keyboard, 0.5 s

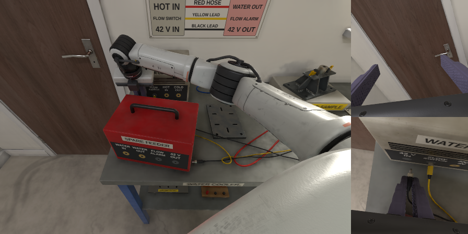R -140 429 525, 1 94 34, 100 0 -2, 11. L -426 -30 88, -36 15 92, 90 31 30, 128. Base. Head -29 46. Camera 1365, 0 72 69, 100 0 0

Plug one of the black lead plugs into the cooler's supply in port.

R> a9 f1 x11
